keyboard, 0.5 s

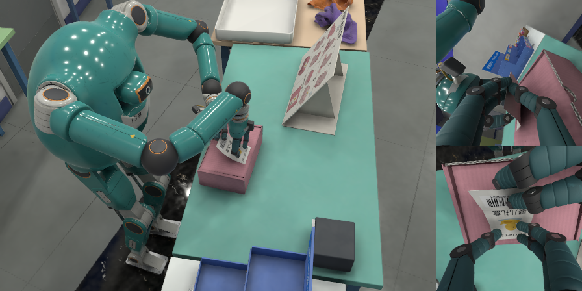R 5 1031 899, 0 100 0, 31 0 95, 24, tips 0 -21 145, 12 20 147, -12 20 147. L -56 1006 930, 13 2 -99, -30 95 -2, 0, tips 0 7 146, 12 -4 147, -12 -3 146. Base. Camera 1139, -5 75 66, 100 6 0

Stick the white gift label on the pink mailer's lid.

R> a1 f4 L> j1
